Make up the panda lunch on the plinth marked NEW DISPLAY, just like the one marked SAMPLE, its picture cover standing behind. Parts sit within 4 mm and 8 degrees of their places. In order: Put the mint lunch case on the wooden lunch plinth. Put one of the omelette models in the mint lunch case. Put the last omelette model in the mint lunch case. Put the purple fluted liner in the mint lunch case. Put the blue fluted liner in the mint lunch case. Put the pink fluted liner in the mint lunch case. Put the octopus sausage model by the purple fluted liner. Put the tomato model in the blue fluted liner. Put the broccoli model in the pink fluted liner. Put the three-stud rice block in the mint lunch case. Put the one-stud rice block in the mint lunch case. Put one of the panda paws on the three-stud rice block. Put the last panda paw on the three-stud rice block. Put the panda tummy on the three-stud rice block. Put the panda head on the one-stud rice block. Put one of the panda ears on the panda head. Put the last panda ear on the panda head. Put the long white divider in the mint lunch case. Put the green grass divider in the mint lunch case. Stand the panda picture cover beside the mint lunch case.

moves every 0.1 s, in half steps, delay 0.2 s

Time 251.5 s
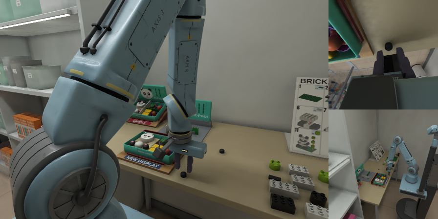C517 R510585368500600500588501453027e509456346

R500514500
R502526500498498500500
R502526500
R504518498
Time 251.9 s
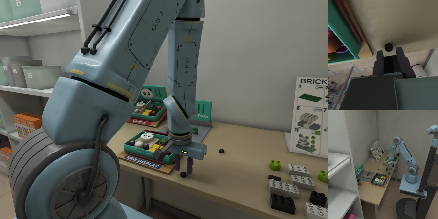C517 R510587368499600500588500453027e509456347

R502510498
hold
hold
R500500500500500500485
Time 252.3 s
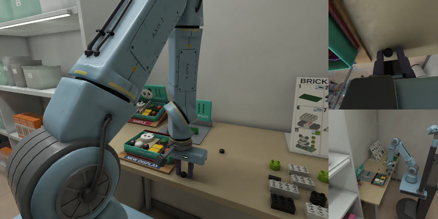C517 R511591368499600499588500453027e509460352

hold
hold
hold
hold
